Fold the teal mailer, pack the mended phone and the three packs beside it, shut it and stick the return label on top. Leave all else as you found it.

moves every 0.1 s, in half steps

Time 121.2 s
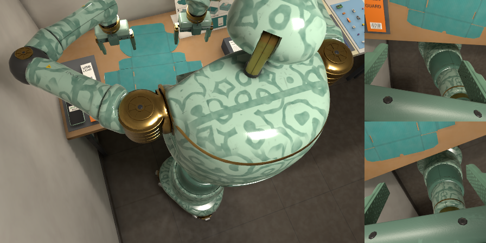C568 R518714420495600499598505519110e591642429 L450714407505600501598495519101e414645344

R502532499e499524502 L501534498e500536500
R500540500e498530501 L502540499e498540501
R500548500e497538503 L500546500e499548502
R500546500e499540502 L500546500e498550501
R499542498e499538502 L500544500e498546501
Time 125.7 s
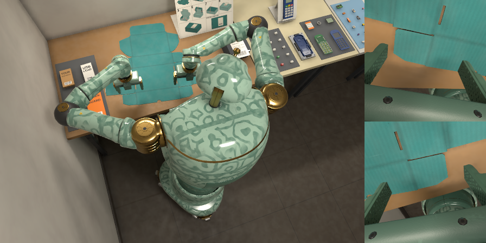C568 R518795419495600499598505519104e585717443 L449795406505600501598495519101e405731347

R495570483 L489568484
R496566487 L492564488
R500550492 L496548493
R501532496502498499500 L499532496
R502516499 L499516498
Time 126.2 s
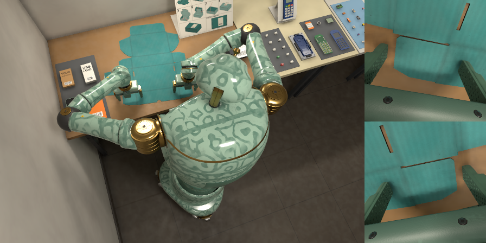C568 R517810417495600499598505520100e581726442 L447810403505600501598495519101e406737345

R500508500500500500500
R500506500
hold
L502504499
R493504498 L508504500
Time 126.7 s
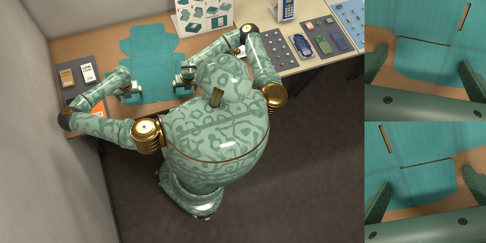C568 R517810417496600500598504520100e580726442 L447810403504600501598496519101e406737345

R484502496 L515502502
R482500495 L517500501499500496497
R489500497 L515500502
R501500504499496504500 L518500499501496498500
R510500512499492504500 L524500495501492498500
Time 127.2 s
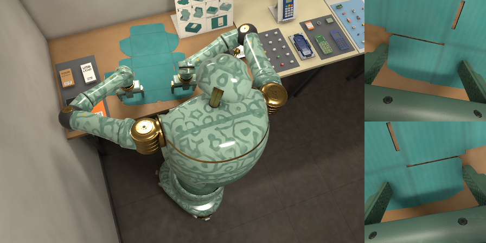C568 R515810416496600499598504521100e579726442 L450810404504600501598496521100e406738347

R516500520499488504500 L533500492501488496500
R522500525499486502500 L541500490501484496500
R522500525501484502500 L541500490499484496500
R519500524501486502500 L538500493499486496500
R510500514 L526500497
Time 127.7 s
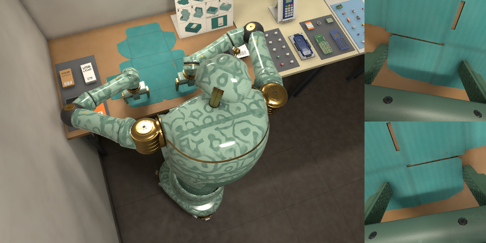C568 R520810422496600499595504532101e585724443 L457810402503600501594497533100e408739350

R502500506499496502500
R498500501
hold
hold
R493500498501500502500 L509500502
R491498496 L509498502
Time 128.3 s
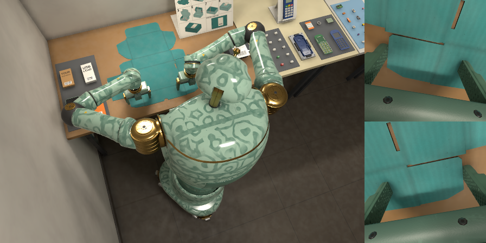C568 R521810423496600499594504533101e586724443 L458810401503600501594497533100e408739350

R491486496 L509486504
R490472495499500504500 L511472503
R486460494 L518460503
R479454492 L523456506
R469454488 L531454508501502496500
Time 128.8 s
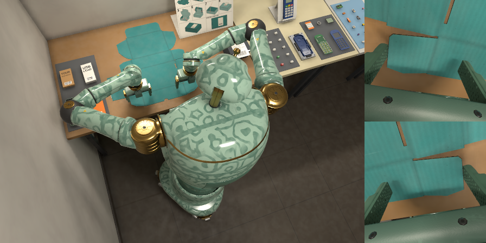C568 R520804422497600499594503533102e585719443 L459804402503600501594497533101e408735352

R467458487498500507500 L534460509503502495500
R491480496496500514500 L509480502504502486500
R521504507492500521500 L479504493508500477500
R534528511491500526500 L466528489510500476500
R534544511492500523500 L468542489508500479500
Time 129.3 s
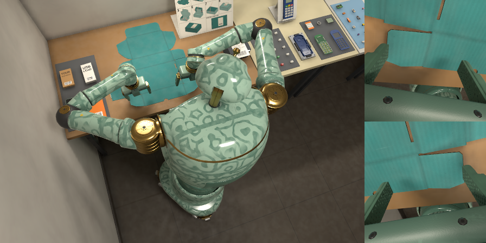C568 R520800422484599495593516532100e594721443 L459800402515599505593484532099e405735344

R518538505495500518500 L483536492508500483500
R500518500497500511500 L500518500505500488500
R486494494498500507500 L516494504502500493500
R477476492498500507500 L524478505502500493500
R472462491496500509500 L528462509503500489500
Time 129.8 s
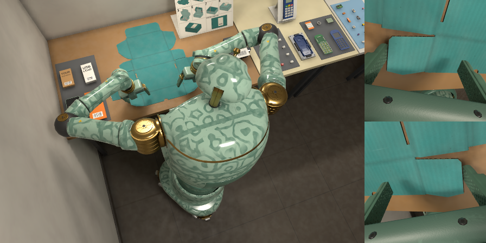C568 R520804422474596491591527532100e601726443 L459804402525596508591474532099e404737339

R469454488496500514500 L530452510506500486500
R463460486496500516500 L537458512506500486500
R458472483495500512500 L544474514503500489500
R453488482 L548490515
R454504484499500502490 L548504515501500496491
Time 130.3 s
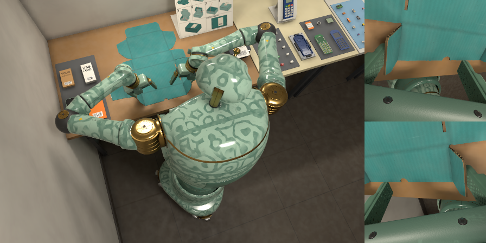C568 R509795419465593488588537531100e597725443 L470795405535593512588463531099e405736343

R463516488499500504500 L537516512503500495500
R474526489498500509488 L528524509502500493488
R485530492 L518528505
R493530496501500502488 L509530504501500498488
R496534499500500500500 L504534501
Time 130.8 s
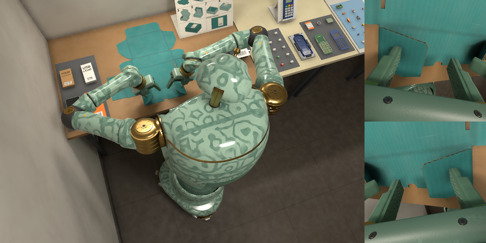C568 R503801416462591487586541530066e591731443 L476801408538592513586460530066e407741348

R496534499 L504534499
R499522498 L502522499
R502510499
hold
hold
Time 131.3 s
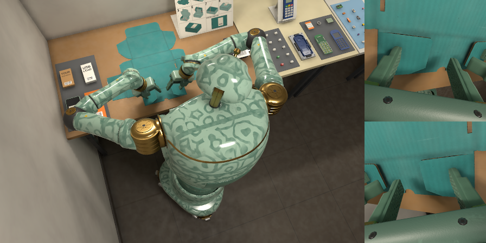C568 R502805416462591487586541531065e590733442 L477805408538591513586460530065e408743348

R514468506501500496500 L486466496499500502500
R529430514502500491508 L471428494496500507508
R538412522504500486500 L457412496494500516500
R542422536507500479516 L447424503494500523515
R527454563507500479500 L439458532492500523500
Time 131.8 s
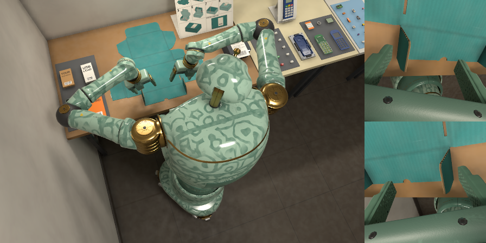C568 R510788423473596491590528532089e594719443 L466789408526596510591472531089e406733347

R509492589507500481504 L437494562493500519504
R500514600505500482500 L440514580492500517500
R495520599506500484500 L440520582494500516503
R495520597506500486500 L442522581496500516500
R494522595507500488505 L444522581496500516500
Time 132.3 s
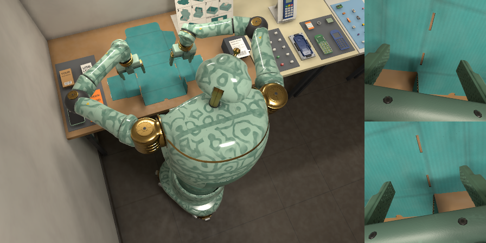C568 R510793450488599496594513533098e586717443 L450793429512599503594487533096e411733361

R491526598505500488500 L447526582498500513500
R490534595505500490500 L450534579499500511504
R485550579505500494500 L460550570500500508500
R486562558503500497500 L474562555
R491558534 L487558533501500504500
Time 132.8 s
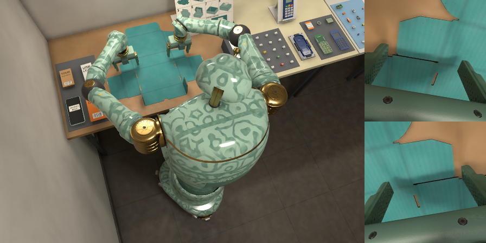C568 R507806470495600497594506533098e571726440 L440806447506600501594494533100e423739376

R497544511 L495544512
R500522500 L500522500
R499506498 L499506498
R498504501500500500503
hold
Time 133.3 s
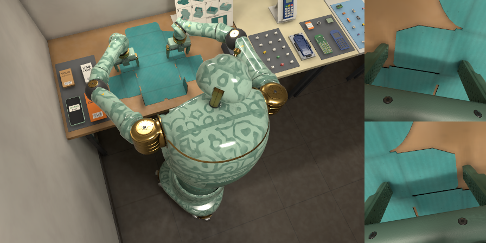C568 R506810471496600498594505533101e568730438 L440810448504600501595496532099e425741378

R500502500501500502500
hold
hold
R493504498 L507504502
R486504496 L514502506e504496507
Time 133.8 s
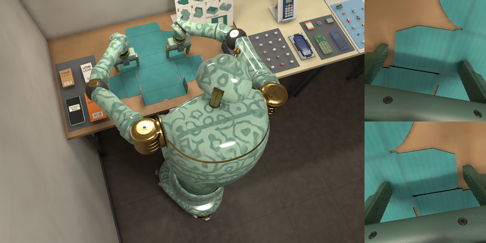C568 R506810471496600499594505533102e568730438 L440810448503600501594497533100e426741378

R483502492501500502497 L519502509e507494508
R483498492 L517498508
R488488495499500502500 L512488505
R490474495 L511474503
R485458492 L518458503
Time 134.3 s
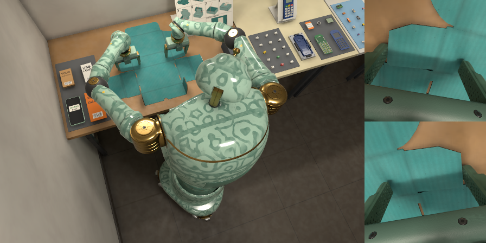C568 R504808471496600499594504533100e567729438 L442808449503600501594497533101e426739379

R478452490 L524452505
R471454486 L532454510
R469462486497500505500 L534460511502500493500
R492482494495500512500 L511480503504500486500
R520506505492500521500 L481504493507500479500
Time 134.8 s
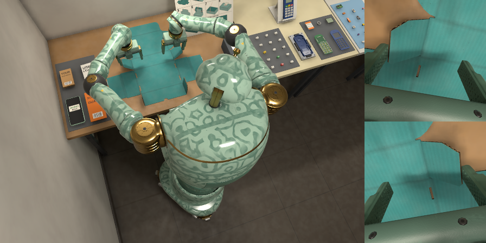C568 R500798469493600498594507533099e566723438 L446797451507600502594493533100e425734380

R534530511490500524500 L465530487508500477500
R534542511492500523500 L468542489508500477500
R518534505495500518500 L483534492507500481500
R500516500497500511500 L501516498505500488500
R486494494498500507500 L516494504504500493500
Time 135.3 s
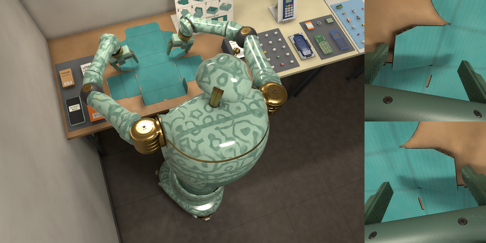C568 R505805471476597492591526532099e579731442 L441805449525597508591474532100e421741373

R478478490498500507500 L523478508503500495500
R474460489497500511500 L528460509504500491500
R469452488494500514500 L532452510504500486500
R463460486496500514500 L536460510504500486500
R456472484497500511500 L544472514503500489500
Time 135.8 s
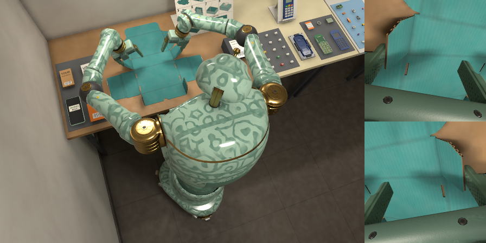C568 R497796468466593489588536531099e579728442 L449796452534593511588464531100e421739374

R455490482 L546488516502500493500
R456504484499500502491 L546502516501500498490
R463516486499500504500 L539518512503500495500
R474526489498500507488 L528526509502500493478
R484532494 L518530505503500495500
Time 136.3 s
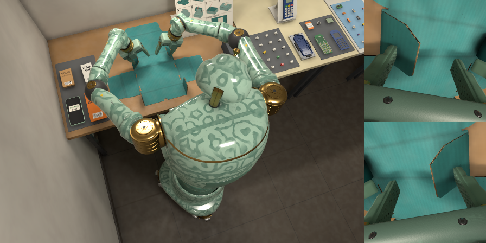C568 R487799464462592487586540530078e571732439 L459799455538592513586460530078e425742377

R491532498499500502488 L509532502501500498488
R495534497501500502500 L504534501
R497534497 L504534501
R500522500 L502522499
hold
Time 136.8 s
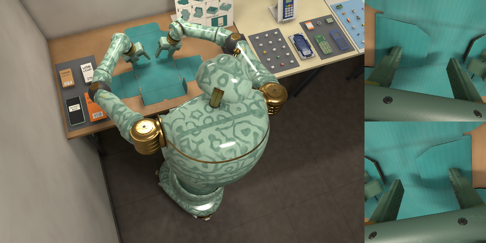C568 R486805464461591487586541530065e569737438 L460805456538591514586459530065e427746378

hold
R511470503501500496500 L485470492499500502500
R523432506502500491507 L468432484496500507507
R538410510504500486500 L457412479496500514500
R556418507507500481516 L449420469493500521514e471436487
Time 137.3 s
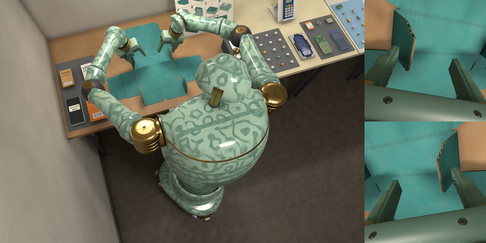C568 R492792465469594489589533531085e573728440 L453792452531594511589467531085e423739376

R577446499507500479500 L442446452492500521500
R590476486507500479503 L437474433492500521503
R598494478507500479500 L435492421493500519500
R601504475505500482500 L436502416492500517500
R600510473503500482500 L439510418492500517500
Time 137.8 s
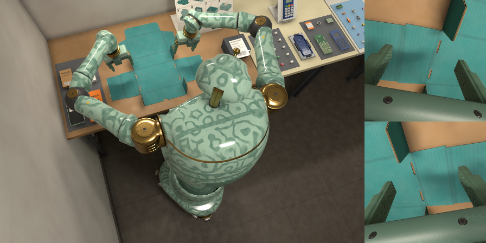C568 R517788461485599496593515533089e590716443 L436788434514599505593485533089e412730363

R599518474503500482500 L442518421492500517500
R584536474504500484500 L452536427495500512500
R569558474503500489500 L462556434496500509500
R548576480500500494500 L476574455495500506500
R530584487499500496500 L488582474497500503500
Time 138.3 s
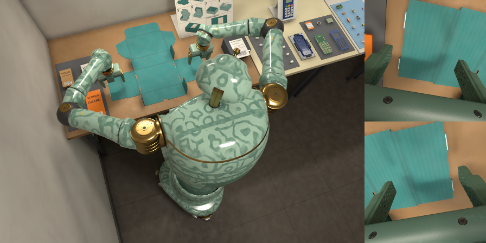C568 R535802455494600498594506533089e603717443 L426802418505600501594495533089e406734348

R513570494 L497570488
R503546497 L499546496
R499520498502500499500 L499520498
hold
hold
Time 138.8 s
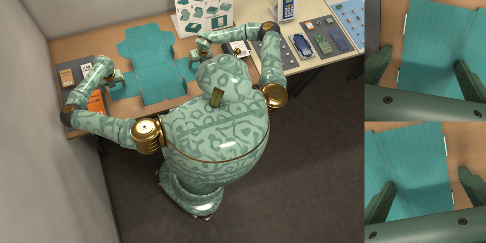C568 R535810455496600499594504533089e601723443 L426810417504600501594496533089e407738348

R490504495 L511504501
R481502491 L520502505
R476500488 L525500507
R481498493 L521498507
R489498497 L513498502
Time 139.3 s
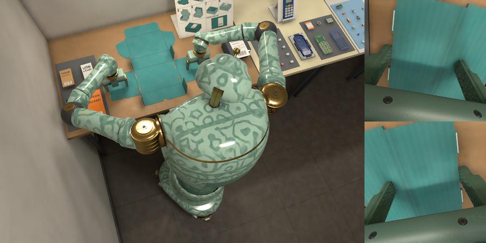C568 R532810453497600499594503533091e598723443 L429810418503600501594497533090e408738350

hold
R493498498499498504497
hold
hold
hold
R493494496505500488500 L509494502497500511500
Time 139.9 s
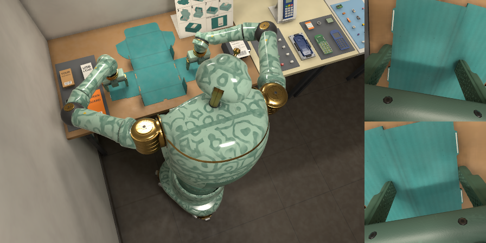C568 R532810453497600499594504533089e598723443 L429810418503600501594497533090e408738350

R491486496509500474500 L511486503491500526500
R486474496511500468500 L514474506488500531500
R479464492511498472500 L523464508489500528500
R465450485504498493500 L537452512498500509500
R453446482494500516500 L548448515506502486497
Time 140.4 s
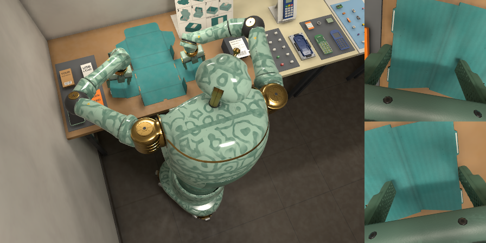C568 R529802452520598507592479532090e582715442 L432802419480598493592522533091e411733360

R453458482491500528500 L550458515509502472500
R467476487489500528500 L537476512510502470500
R506496500492498521500 L495496497508500477500
R541502513494500514500 L458502485506500484500
R541474513496500509500 L460476484503500489500
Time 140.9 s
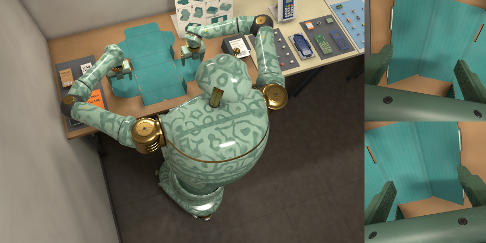C568 R526796451503600501594496534088e593714443 L435796420496600499594504533088e408732354

R520444505 L481444491
R506458500499500502500 L496456495
R500484500
hold
hold
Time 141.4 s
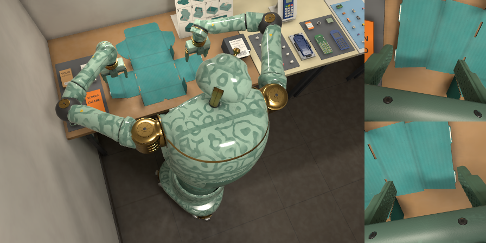C568 R530789453500600500594500534088e598710442 L431789419500600500594500533088e406729351

hold
L500498500
R502500499
hold
hold
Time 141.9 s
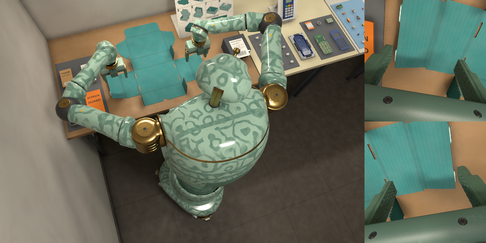C568 R530789453500600500594500534088e598710442 L431789419500600500594500533088e406729351

hold
R493492492500516500504 L544500514500500500503
R487488483500532500507 L587500529500500500504
R486486479500538500500 L604500536
R486486479500538500503 L604502535501500502500
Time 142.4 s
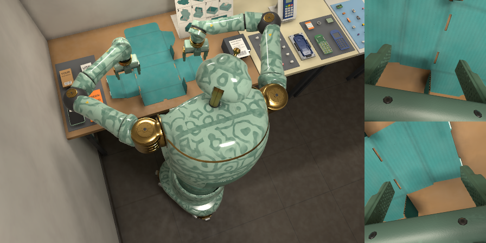C568 R527786449500600500599500511098e597709442 L449789425500600499594501533092e411729362

R485486477500538500500 L602506535
R485488477501538502500 L599514532500500500503
R487492477502536501500 L576546524
R488492474502536501504 L548576515
R488492472503538503500 L521584507
